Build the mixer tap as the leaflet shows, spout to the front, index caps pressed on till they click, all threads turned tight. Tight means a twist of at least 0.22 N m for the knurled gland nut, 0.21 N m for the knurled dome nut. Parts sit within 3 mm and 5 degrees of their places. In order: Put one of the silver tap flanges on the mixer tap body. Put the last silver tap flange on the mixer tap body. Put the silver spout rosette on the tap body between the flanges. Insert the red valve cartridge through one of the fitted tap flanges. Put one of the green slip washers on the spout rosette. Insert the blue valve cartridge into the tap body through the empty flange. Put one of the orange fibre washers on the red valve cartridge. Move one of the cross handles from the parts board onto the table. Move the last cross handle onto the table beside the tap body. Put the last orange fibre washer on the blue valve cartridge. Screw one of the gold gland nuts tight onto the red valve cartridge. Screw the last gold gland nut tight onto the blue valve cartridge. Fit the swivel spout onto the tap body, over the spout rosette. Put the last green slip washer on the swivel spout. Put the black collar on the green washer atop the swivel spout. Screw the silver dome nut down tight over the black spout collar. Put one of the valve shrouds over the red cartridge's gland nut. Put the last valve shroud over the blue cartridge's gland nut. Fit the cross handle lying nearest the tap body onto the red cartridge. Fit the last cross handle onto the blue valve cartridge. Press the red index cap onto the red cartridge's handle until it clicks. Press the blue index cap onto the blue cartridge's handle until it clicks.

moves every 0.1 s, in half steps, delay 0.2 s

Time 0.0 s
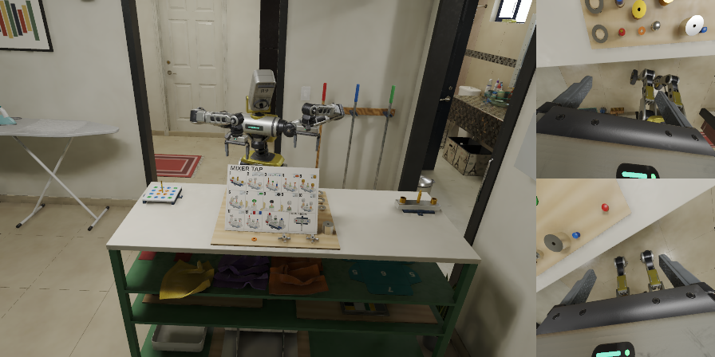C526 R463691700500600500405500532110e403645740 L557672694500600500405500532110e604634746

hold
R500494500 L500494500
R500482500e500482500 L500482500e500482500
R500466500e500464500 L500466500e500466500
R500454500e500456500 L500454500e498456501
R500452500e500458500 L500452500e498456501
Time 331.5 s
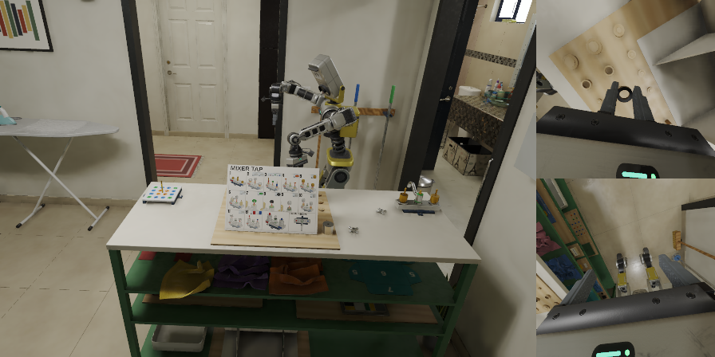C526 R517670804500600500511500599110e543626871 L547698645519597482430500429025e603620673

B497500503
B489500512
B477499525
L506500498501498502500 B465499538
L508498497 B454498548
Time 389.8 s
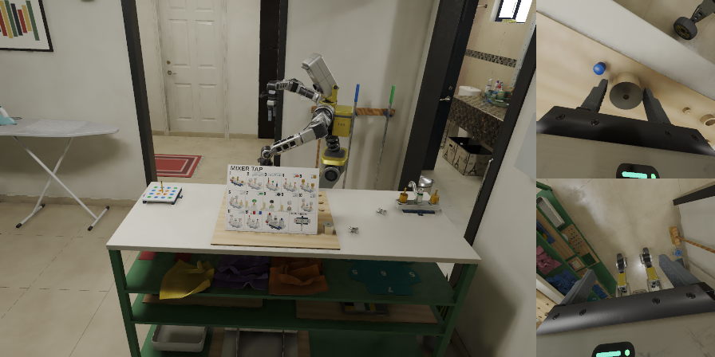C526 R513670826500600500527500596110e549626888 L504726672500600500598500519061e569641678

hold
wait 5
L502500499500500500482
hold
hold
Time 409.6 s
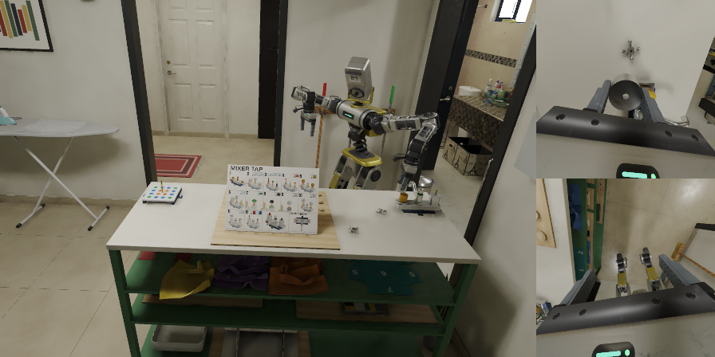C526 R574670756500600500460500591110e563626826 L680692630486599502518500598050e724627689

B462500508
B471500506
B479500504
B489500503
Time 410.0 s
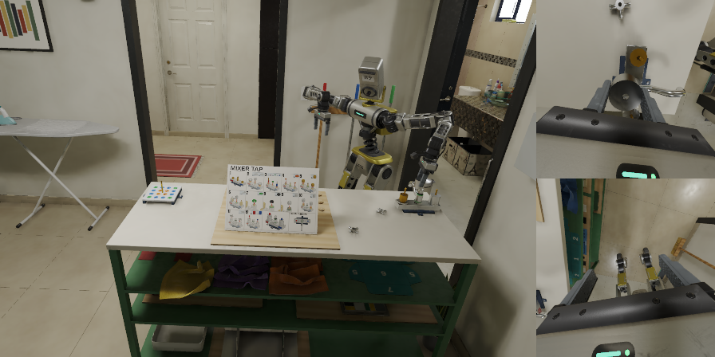C526 R591670761500600500457500590110e578626831 L700692637486599502516500599050e743627698

hold
hold
hold
hold
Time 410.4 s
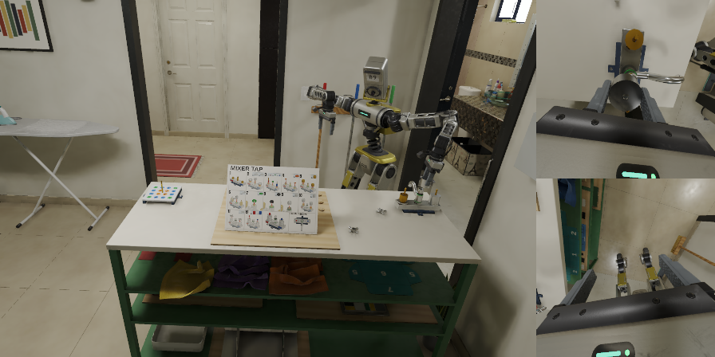C526 R594670762500600500457500590110e580626832 L703692639486599502515500599050e746627700

hold
L500500500
hold
hold
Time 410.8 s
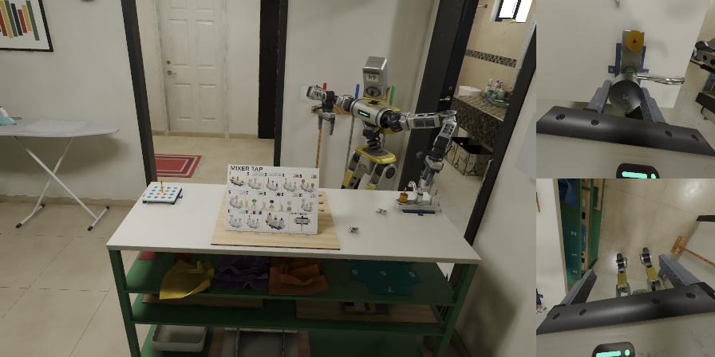C526 R594670761500600500457500590110e580626832 L703693639487599502515500599050e746627700

L484500509500510500500
L466502518500522500500
L439504522500530500500
L419506525500536500500
L412506522500538500500
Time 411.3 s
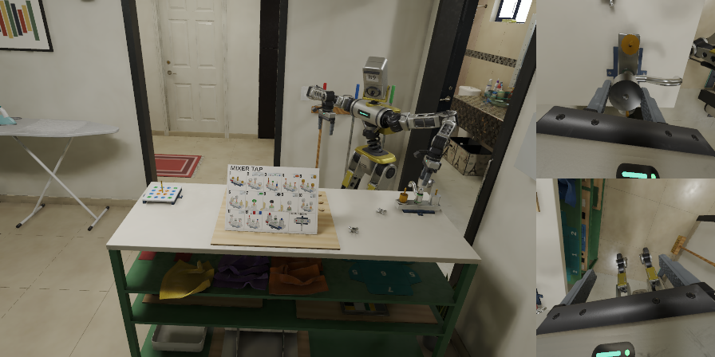C526 R594670762500600500457500590110e580626832 L698693641487599503526500597050e744628698

L417506521500534500500
L437508516500524500500
L462508508501516502500
L482504503
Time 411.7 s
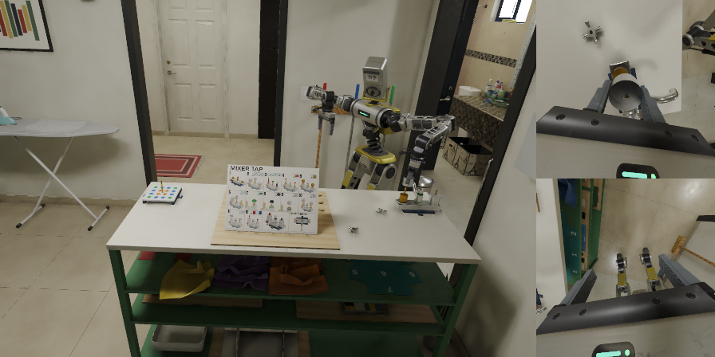C526 R594670762500600500457500590110e580626832 L679695646489599507551500586050e738634691

L494502502
hold
hold
hold
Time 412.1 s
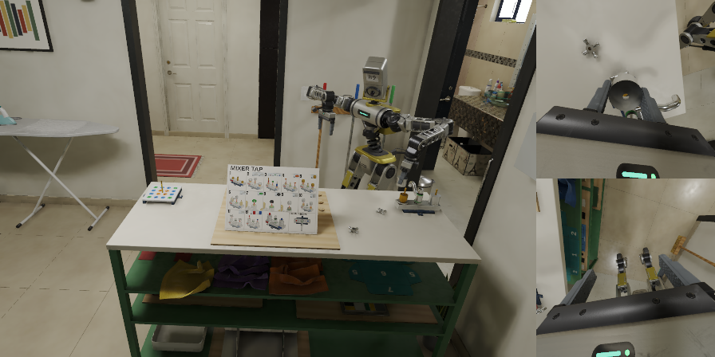C526 R594670762500600500457500590110e580626832 L677695647488599508554500584050e737635690

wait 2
L516502488499500498500
L530508480
L529524482
L521538487
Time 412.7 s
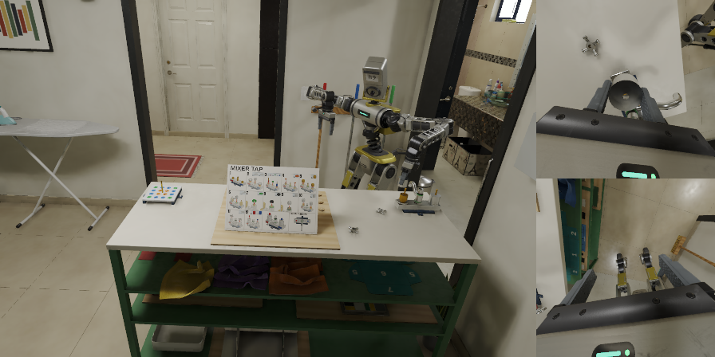C526 R594670762500600500457500590110e580626832 L681697644489599507554500584050e737635691

L510544493
L502544499
L500534500
L500522500
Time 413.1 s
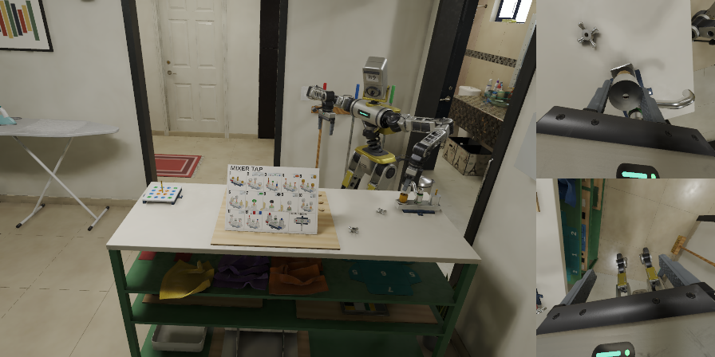C526 R594670762500600500457500590110e580626832 L682706643489599507554500584050e737636690

hold
L500508500
hold
hold
L500490500
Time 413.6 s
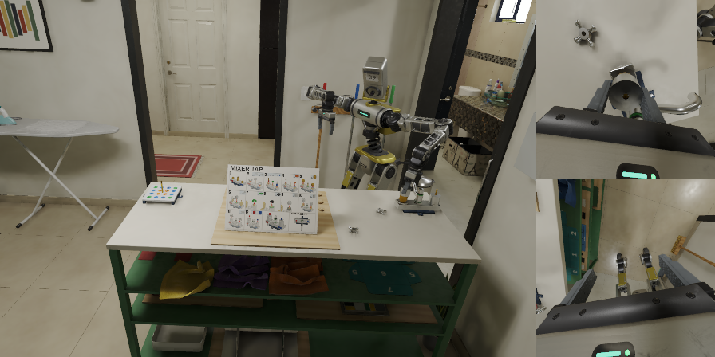C526 R594670762500600500457500590110e580626832 L683707643488599507554500584050e737636690

L500472500
L498454501
L497450502
L490458507
L481470511
